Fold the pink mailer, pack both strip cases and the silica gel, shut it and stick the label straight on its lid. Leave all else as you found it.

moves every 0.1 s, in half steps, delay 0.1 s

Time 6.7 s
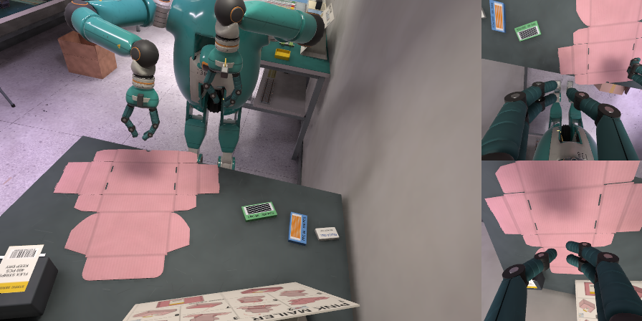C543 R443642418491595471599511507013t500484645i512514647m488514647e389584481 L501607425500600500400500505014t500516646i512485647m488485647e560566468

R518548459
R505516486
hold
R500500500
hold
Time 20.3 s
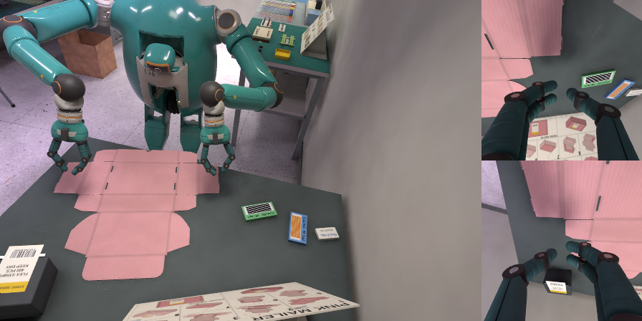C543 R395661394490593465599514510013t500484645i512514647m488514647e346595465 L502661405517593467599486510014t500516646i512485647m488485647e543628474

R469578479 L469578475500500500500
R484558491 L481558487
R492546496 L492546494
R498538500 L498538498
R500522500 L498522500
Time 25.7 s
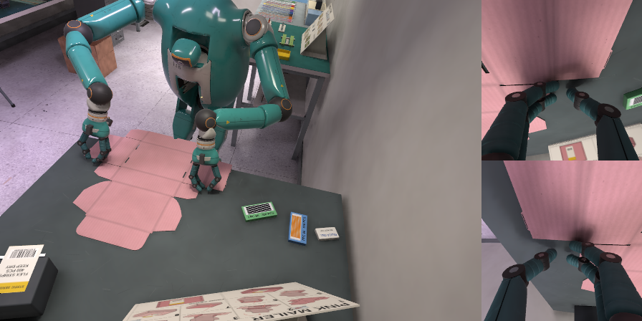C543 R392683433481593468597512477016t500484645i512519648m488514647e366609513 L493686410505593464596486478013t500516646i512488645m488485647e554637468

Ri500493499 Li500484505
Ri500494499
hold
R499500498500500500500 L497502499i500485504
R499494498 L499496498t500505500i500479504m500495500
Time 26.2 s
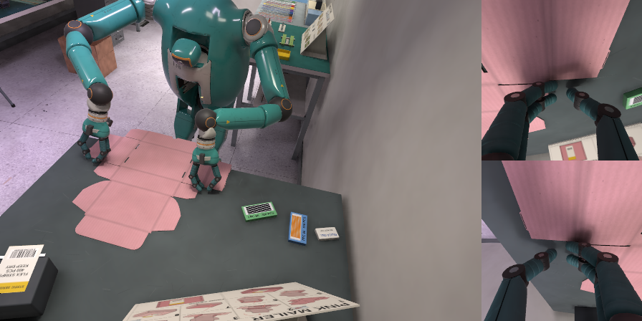C543 R391684433480593469597513477013t500484645i512514646m488514647e366609513 L493685410505593464596486478014t500516646i512486646m488485647e554637468

R494474496i500499500 L500476496t500513500i500469502m500487500
R498458501501500497500i500503500 L500458489500500506500t500518500i500464498m500482500
R529466519502500489500i500504501 L495458481502500527500i500480497
R559486542503498480500 L491470476502500551500i500503498
R577500556505498473500 L487478471503500565500i500513500
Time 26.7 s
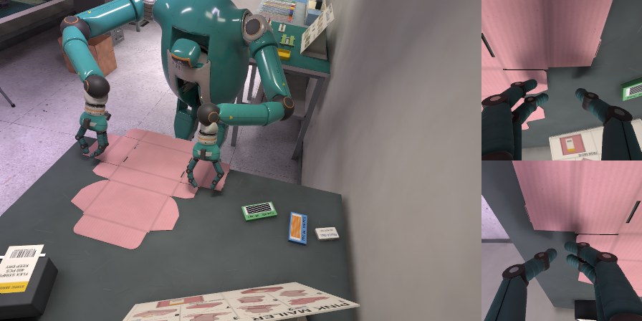C543 R393677434484594469597509477013t500484645i512513646m488514647e363606514 L492678407497593464597494477055t500532646i512452647m488469647e556635468

R583500560506498470500i500501500 L482478469504500571500i500512500
R583504560506498470500 L482480469502500572500i500507500
R583504560505498468500e486516520 L482482468502500572500
R583504560505500468500 L482482468502500572500
R583502560506500470500 L482488468502500568500
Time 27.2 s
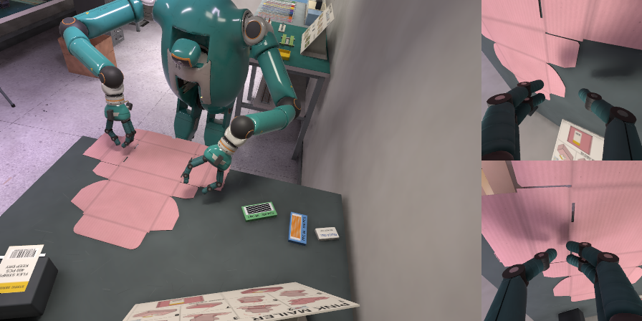C543 R415676450510596472597484479014t500484645i512515647m488514647e359609520 L486671399442574467581554478052t500535646i512465647m488466647e564642477

R586504562506498470500 L483510472502498551500
R580504559504498471500 L486532475501498530500
R572512554503498475500 L488548479501500513500
R559522548502498484500 L491552482
R546532542501498491500 L494534489
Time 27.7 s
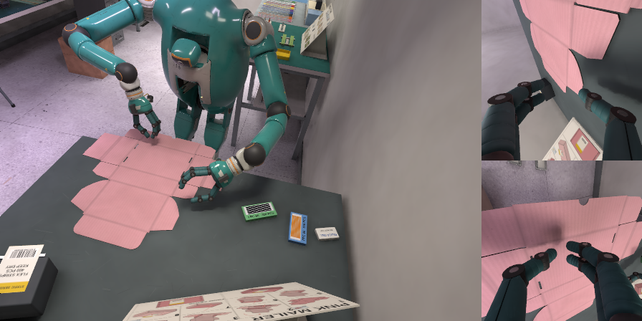C543 R437677466534591476590461479014t500484645i512515647m488514647e358617525 L481674392418547467555581480052t500535646i512466647m488466647e556650480

R534538534
R519538521
R505532509
R499532503
R501528502 L496504501
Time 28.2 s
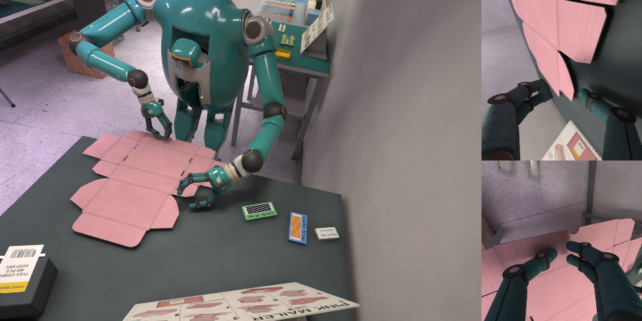C543 R445685473538590476588458480013t500485645i512515647m488514647e360625527 L481678391418547467555581480052t500535646i512466647m488466647e554650480

R501518502 L482502503
Rt500498501 L464502505
L455502506
L455504506
L457502506
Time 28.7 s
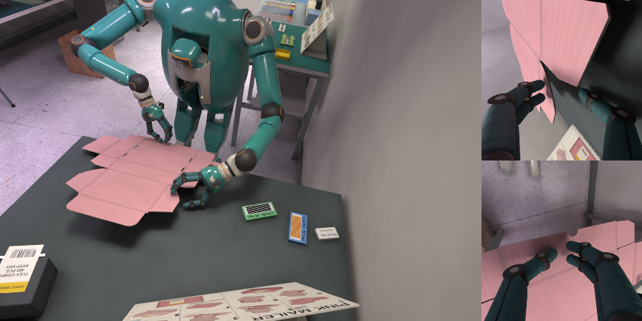C543 R445689474538590477588458480013t500485645i512515647m488514647e360627528 L474679392418547468555581480052t500535646i512466647m488466647e551651479

L459502505
L475502503
L492500501
Rt500498500
hold
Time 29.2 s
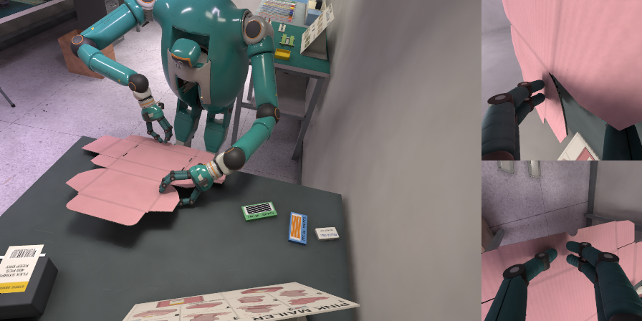C543 R445689474538590477588458480013t500485645i512515647m488514647e360627528 L467679393418547468555581480052t500535646i512466647m488466647e547652479

R499496498t500498500 Lt500495500i500505500m500505500
R499482496 L502504499
R498466494t500498501 L504504499t500495500i500505500m500505500
R499460492t500498501 L504504500498502501500t500495500i500506500m500506500
R497462482t500499501 L504504500497502499500t500499500i500506500m500506500
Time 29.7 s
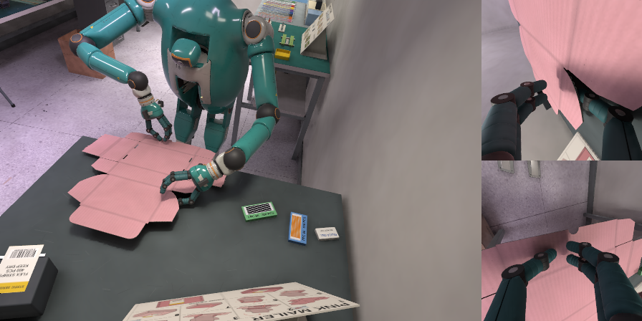C543 R445685473538590477588458480014t500483645i512515647m488514647e360625527 L467679392418547468555581480044t500531646i512470647m488470647e547652479

R493474449499502498500t500501500 L504506499i500506500m500506500
R489486414496502495500 L504504499i500506500m500506500
R489490397496502495500 L504504499t500501500i500506500m500506500
R489494397496502495500 L504504499499502498500i500506500m500506500
R488504402 L504504499i500506500m500506500
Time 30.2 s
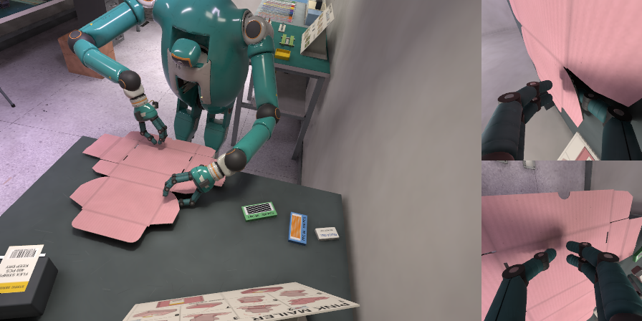C543 R443679457539588475587455479014t500483646i512515647m488514647e363621521 L468680392418547468555581479034t500530646i512479647m488479647e547652479

R489520414497500497500e540500465 L504504499i500506500m500506500
R493524447e526504479 L504504499i500506500m500506500
R495526482 L504504499498502501500i500506500m500506500
R498526501 Li500506500m500506500
R501526502 L504502499i500506500m500506500
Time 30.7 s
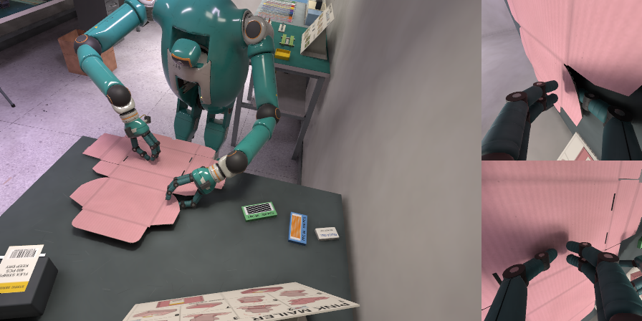C543 R441683439542587473586453480012t500485645i512515647m488514647e371621514 L469682392418548469555580477026t500531646i512487647m488488647e547652479

R503522503 L504504499499500498500i500506500m500506500
Rt500493503 L506506498499502498500t500498499i500502499m500502499
Rt500491504 L506506498t500490497i500506496m500506496
Rt500489505 L506504498t500480493i500513492m500513492
Rt500488505 L504500499499500498500t500471487i500520488m500520488
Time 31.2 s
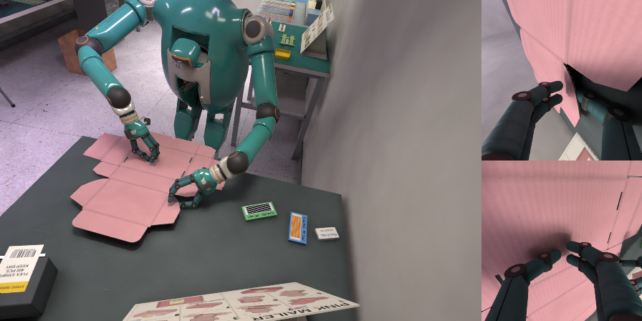C543 R440684439541587472586453480007t500491642i512515647m488514647e371622514 L470683392418548469555580476015t500527645i512495646m488495646e547652478

Rt500486506 Lt500475489i500516491
Rt500485506 Lt500478490i500519490m500514493
Rt500484506 L501498497i500519490m500515493
Rt500483506 Lt500478490i500520490m500516492
Rt500482506 Lt500477489i500520489m500516491
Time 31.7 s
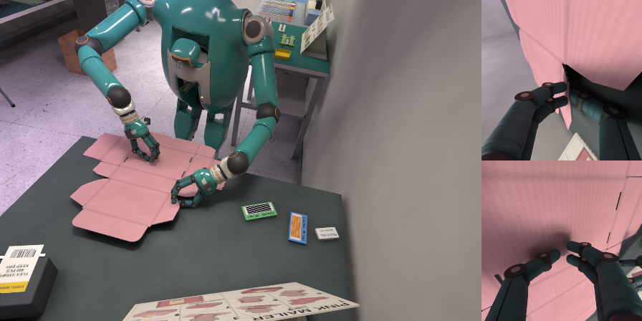C543 R440684439541587472586453480008t500489643i512515647m488514647e371622514 L470683392418548469556579476000t500517642i512500643m488504642e547652478

Rt500481507 Lt500476488m500516491
Rt500481506 L501496497497502499500
Rt500480506 L501488504493508494500
Rt500480506 L500476511488516490500
Rt500479506 L503462518481528484500
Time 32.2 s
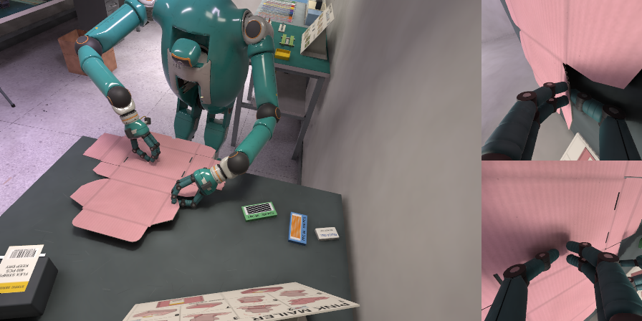C543 R441683439541587472586453480010t500487644i512515647m488514647e371622514 L470682392418549470556578473000t500518643i512501644m488505643e547651478

Rt500479506 L503452525477538479500t500475487i500520487m500516490
Rt500478506 L506448532474544478500
L508448538472550478500
L511454541471552479500t500474487i500518489m500514492
L513460544467554481500
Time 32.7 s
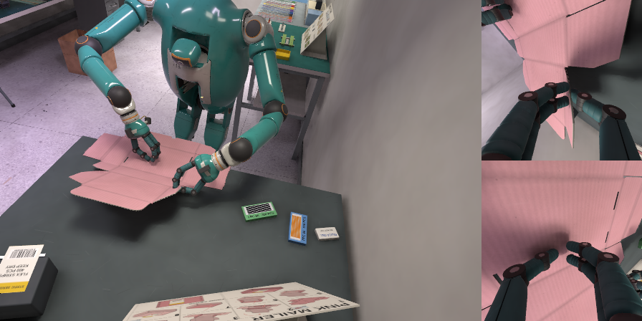C543 R441683439542587472586452480011t500487644i512515647m488514647e371622514 L471672398419556484554561443000t500519643i512503644m488506641e553644473

L513468546461560483500
L513474544458566484500t500473486i500515490m500512493
L513480540454570485500
L512484536451568489500
Rt500478505 L508488531454558496500
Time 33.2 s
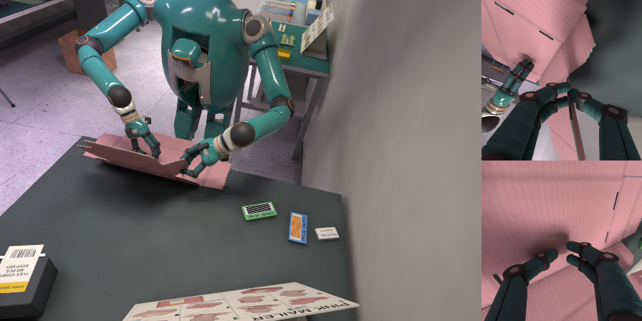C543 R441683439542587472586452481012t500486645i512515647m488514647e371622514 L475663412427568506513522403000t500518644i512505643m488507641e557637470

L506494528462544502500t500475487i500512493m500516492
L504496516478524504500m500517491
R497524503 Lm500518490
Rt500480505 Lt500476487i500511493m500518488
L497498499
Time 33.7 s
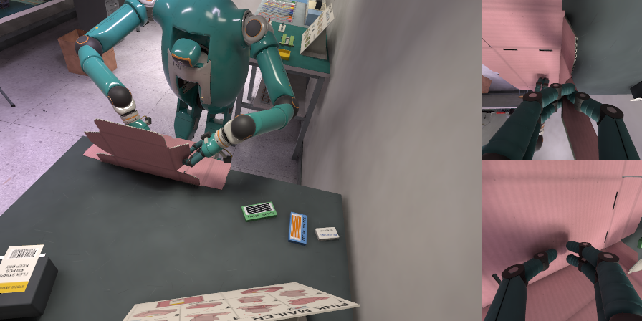C543 R441683439542587472586452481013t500485644i512515647m488514647e371622514 L477662418430571510481494402000t500515643i512511640m488506643e560637471

Lm500518488
L499500503498504501500
L500504504494506500500
L499506503496506501500
R498520505t500481505 L498506501
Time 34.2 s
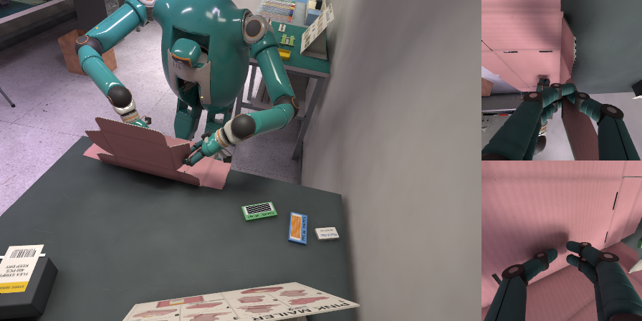C543 R441683439542587472586452481013t500485644i512515647m488514647e371622514 L477662418430571509478491403000t500515643i512511640m488506643e561637471

R498500511 L496506501500500500500
R500480523504504499500 L498506505
R502476557504522483500 L500504511496500501500
R505484592506540466500t500492502 L503502518491502504500
R508494617509548456500t500502500 L504506528485502506500
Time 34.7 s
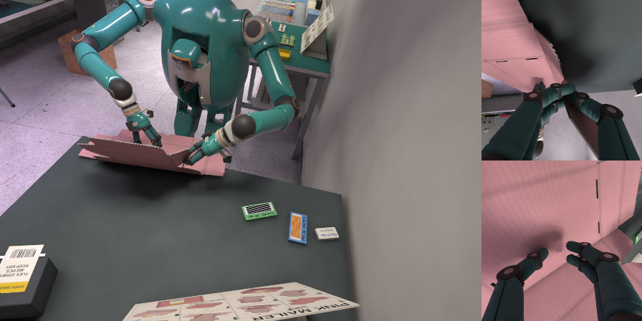C543 R441679444543585471582449474028t500470649i512515647m488514647e367622518 L477663419430571508477489403000t500514643i512511640m488507642e562638472

R510492621510552453500t500511498 L507510536479502506500
R512492622509552451500t500514497 L511518545472502506500
R516496616508548454500t500511497 L514526553468502506500
R525514589506536466500t500507498 L513534557464502505500
R537532557506520481500 L511536551461502504500t500476487i500507494m500512491
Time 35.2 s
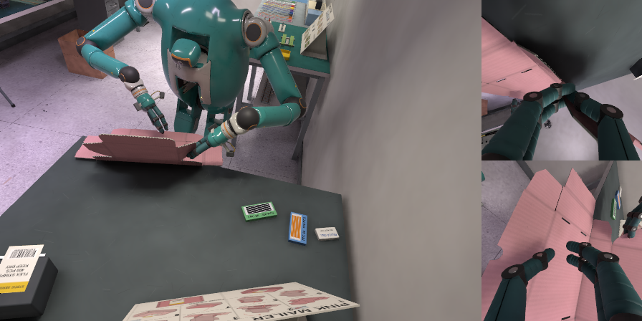C543 R445677477559565452531427440016t500482646i512515647m488514647e353637551 L479666431426566492476463410000t500514643i512511640m488507642e572644485

R547546529503508490500 L511546545464502501500
R549548511 L507552542470500499500
R545540494 L505556541474500495500
R537524484 L505548535479502495500t500475487i500511494m500516491e516514547
R522508485 L504526516481500496500i500508494m500513492e516498526
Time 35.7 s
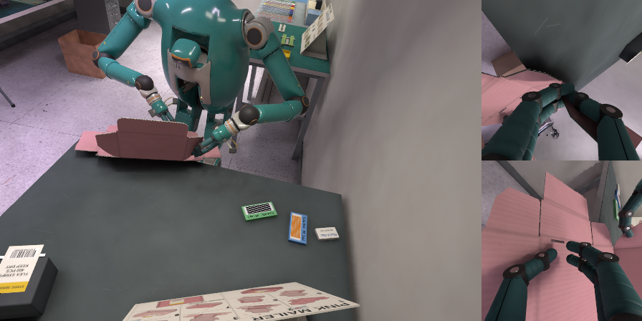C543 R457687481560562449523426437013t500484646i512515647m488514647e363652560 L482674441425560473477437426000t500513642i512510640m488506642e580651504

R509504495 L503524507487500494500e512494515
L501514502e507496506
L501512502499500496500e501500502
Le500502500
hold
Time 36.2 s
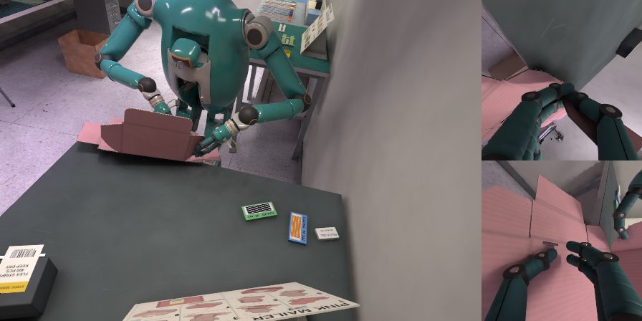C543 R459688480560562449523426437013t500484646i512515647m488514647e366654558 L482677443425558468476431431000t500513642i512510640m488506642e583650508

hold
L500504496503498497500e501496491
L498488484516500498500e507470457
L497470469530500501500e505454428
L494456451543498501500e488452413
L492454441551498498500
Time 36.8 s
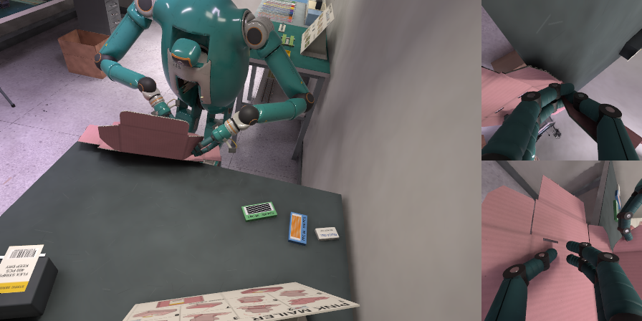C543 R459687480560562449523426437013t500484646i512515647m488514647e366654557 L481674440424560475476439424000t500512643i512510640m488505642e584645500

L488450430550498496500
L484460425550496492500e428474407
L482474425547494489500t500480489i500511494m500517491
L483484432545492489500t500485493i500508497m500514494
L486492446546474491500t500490495i500504499m500510496
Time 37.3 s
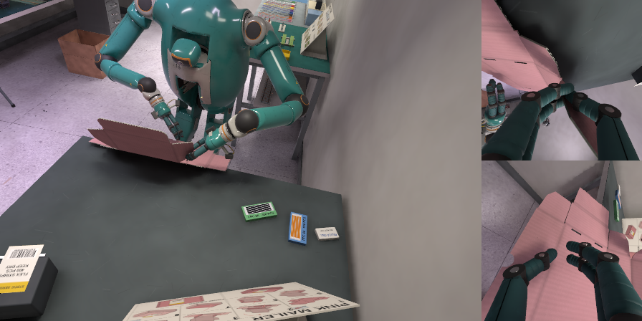C543 R459688480560562449523426437013t500484646i512515647m488514647e366654557 L478664425427568501476476406000t500512642i512509640m488504643e569636476

L489498459545460494500t500493497i500501501m500507498
L496502478528470496500i500501500m500506497
L499500492510488498500t500490496
Lt500489495
hold
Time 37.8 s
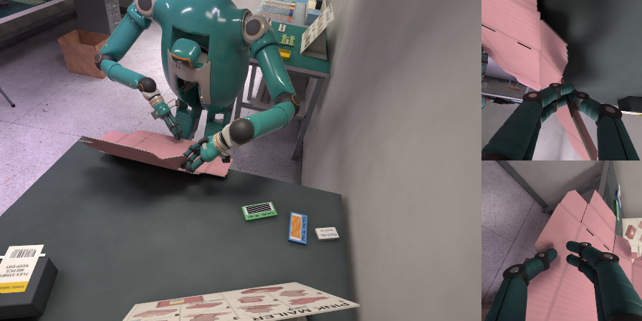C543 R459688480560562449523426437013t500484646i512515647m488514647e366654557 L476663414430570510497511401000t500515644i512510642m488504644e560633468

R500498500
R500478500
R495460504500496504500
R479472523500478522500
R463496542498458539500
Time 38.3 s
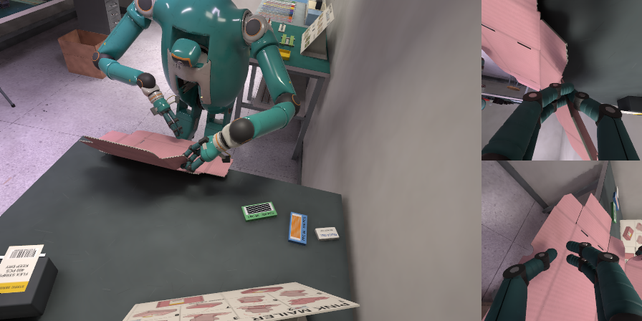C543 R458682481559564451527426438013t500484646i512515647m488514647e364652556 L476663414430571509497510401000t500515644i512510642m488504644e560633468

R454510554497450548500
R453512556498448550500
R455512556498446550500
R457512555499448548500
R467524543500460539500
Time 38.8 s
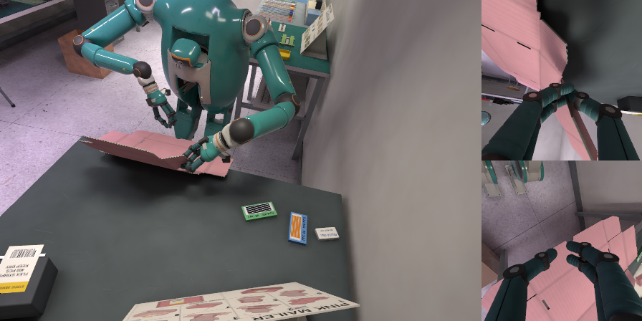C543 R447685494546584470575446461013t500484646i512515647m488514647e353634546 L476663414430571509497510401000t500515644i512510642m488504644e560633468

R478538528499474526500
R490550514501488513500
R495554504
R497544493
R495526482 L499502498
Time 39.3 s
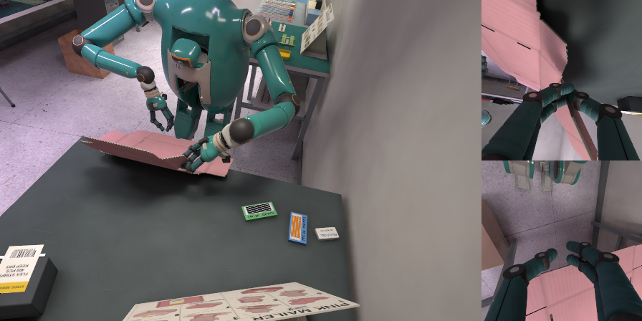C543 R441697501533592478590463479013t500484646i512515647m488514647e354633543 L476663414430571509497510401000t500515644i512510642m488504644e560633468

R496504478 L499510487504498500500
R493488477 L496518474508498499500
R491478478 L497522463510498498500
R491474478 L495522459510498498500
R491474476 L496524461510498498500
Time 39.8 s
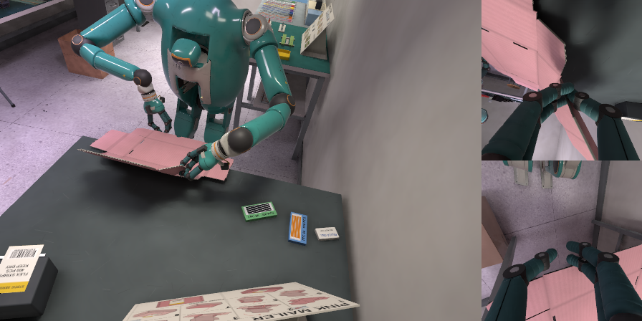C543 R439696495533592478590463479013t500484646i512515647m488515647e354631541 L475667409430570513498516401000t500515644i512510642m488504644e555632466

R491476476 L496524461508498499500
R493482477 L498520467507498497500t500488494i500502498m500508496
R494490479 L496514474t500486494i500504498m500509496
R495494482 L497508482t500485493i500505498m500510495
R498498488 L498502488
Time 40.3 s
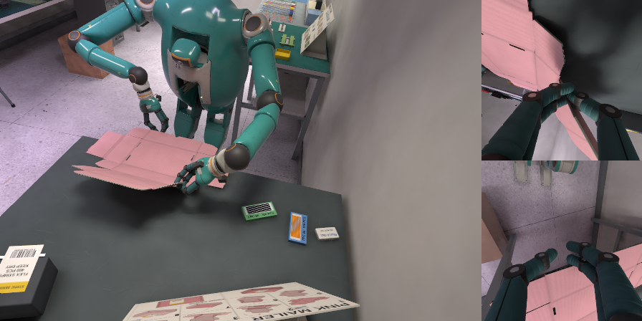C543 R437691489533592478590463479013t500484646i512515647m488515647e353627538 L474672400431570517499523403000t500514644i512510641m488504644e542628460

L498500494i500504497
Rm500501500 Li500504497
hold
hold
R500500500
R501488502 L501500497t500492497i500502499m500505497
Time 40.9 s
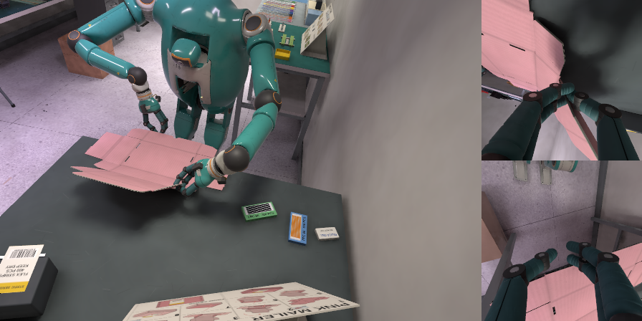C543 R437691488533592478590463479014t500484646i512515647m488515647e353627537 L474672399431570517499522403000t500514644i512510641m488504644e540627459

R502468506 Lt500500499i500501500m500501500
R503450497497500499500 L499500496t500501500i500498500m500499500
R504440477493504498500 Lt500502500i500497500m500497500
R509450450486508497500 L500502496t500503500i500495500m500495500
R515472421479512495500 L502502493t500508500i500485503m500486501
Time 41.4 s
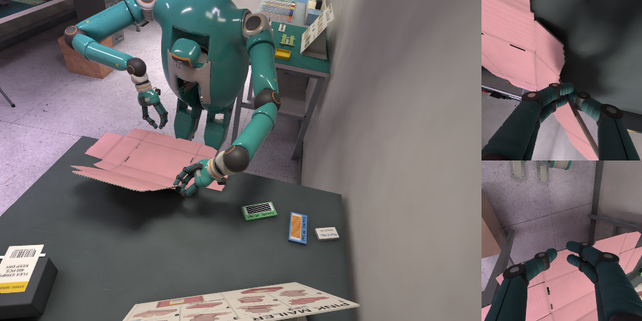C543 R438681487533591476590462479014t500484646i512515647m488515647e352622536 L474672398431570517499522403000t500517644i512509641m488503644e540626459

R518488406474514493500 L500502494t500511501i500478504m500477502
R518492401471516492500 L500502494i500475505
R516494402472514494500 L498500494505494502500t500503501i500482503
R512502408476512494500 L496498495512480504500t500498500
R503512418483510496500 L494498496517472504500t500496500i500495500
